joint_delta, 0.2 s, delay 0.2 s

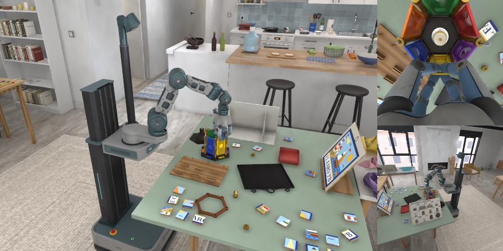R joints -1 -28 19 103 -3 58 29, 555 194 950, -2 2 -100, 100 3 -2, 6, tips 0 -12 156, 12 0 156, 0 13 157, -13 0 156. Torso joints 587. Base. Camera 950 -1283 1801, -34 82 -45, 92 38 0

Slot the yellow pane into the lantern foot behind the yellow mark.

R501499510509501480499494t500510495i485500491m500484490r516500490 B500500500
